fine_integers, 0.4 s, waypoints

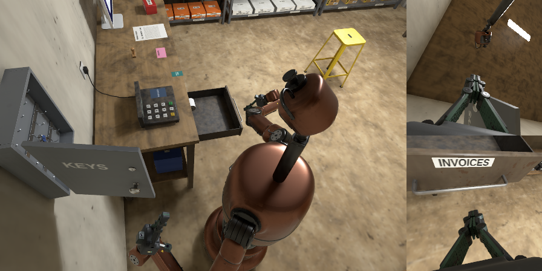R 410 -760 25, 59 22 -78, 67 -67 31, 0. L 298 389 668, -17 -49 86, 63 -72 -29, 0. Camera 103 526 1528, 26 -49 -84, -85 -53 5
41023,-75978,2531,26323,12424,10254,0,29757,38878,66815,4343,5589,-24195,0

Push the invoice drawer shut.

41019,-75981,2537,26323,12418,10247,0,35843,40224,67723,30,9444,-21647,0
